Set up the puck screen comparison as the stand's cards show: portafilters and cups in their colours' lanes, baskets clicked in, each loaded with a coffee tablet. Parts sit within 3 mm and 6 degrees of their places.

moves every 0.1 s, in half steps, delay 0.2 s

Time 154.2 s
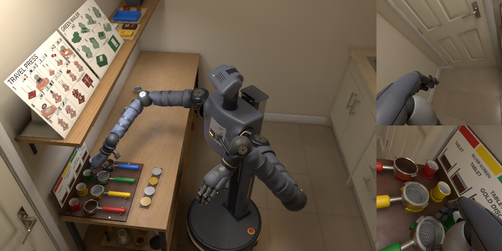C542 R374841534500600500416500445052t516515625i524580625m507584628r490540566l479539560e435768613 L520740425500600500584500555096t515512623i521394624m504394625r487393622l472396602e598746420

hold
hold
hold
R503500518500502500500t500496500i500504500m500504500e503492514
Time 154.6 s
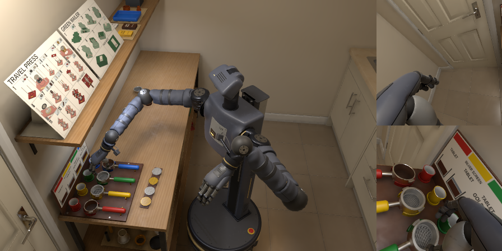C542 R374837534500600500416500445052t515513625i524580625m506580626r490540566l479539560e436768614 L521740425500600500584500555096t515512623i521394624m504394625r487393622l472396602e598746420

R503500542500506500500t500487500i500513500m500513500e508492531
R503500570500510500500t500484500i500515500m500515500e516492554
R506502590500514500500e524494568
R507500602500518500500e528488573
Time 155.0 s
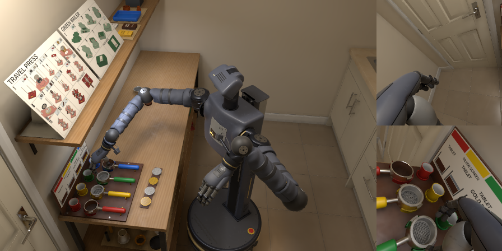C542 R374837542500600500414500449074t515503625i524591626m506591626r490540566l479539560e437766620 L521740425500600500584500555096t515512623i521394624m504394625r487393622l472396602e598746420

R507500607499520498500e536488576
R507500609499520498500
R507500609502520499500
R505500609502522499500
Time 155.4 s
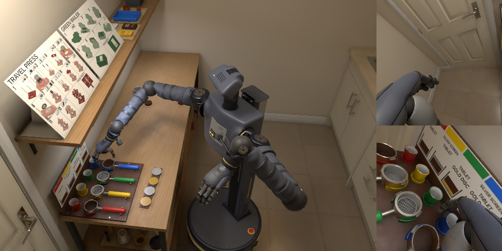C542 R376837562500600499408500460084t515497625i524596625m506596626r490540566l479539560e445764637 L521740425500600500584500555096t515512623i521394624m504394625r487393622l472396602e598746420

R505500609500522500500
R507500609500522500500
R507500609500522500500
R507502609500522500500
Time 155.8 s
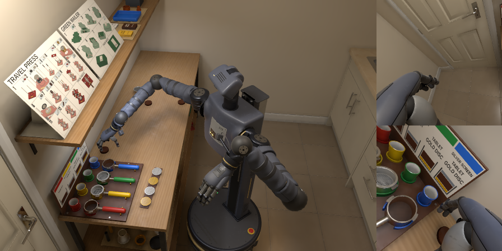C542 R377837589500600500403500477084t515497625i524596625m506596626r490540566l479539560e455762650 L521740425500600500584500555096t515512623i521394624m504394625r487393622l472396602e598746420

R507500609500522500500
R505500609500522500500
R505500609500522500500
R507500609502522499500
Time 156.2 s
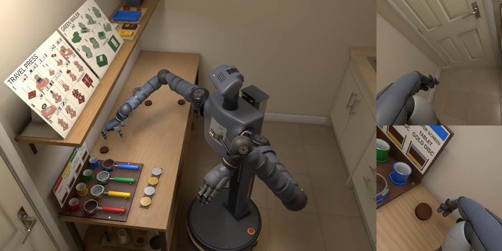C542 R379837613500600500400499494084t515497625i524596625m506596626r490540566l479539560e465760659 L521740425500600500584500555096t515512623i521394624m504394625r487393622l472396602e598746420

R507500609502522499500
R507500607500522500500
R505500609500522500500
R505500609500522500500e528496517
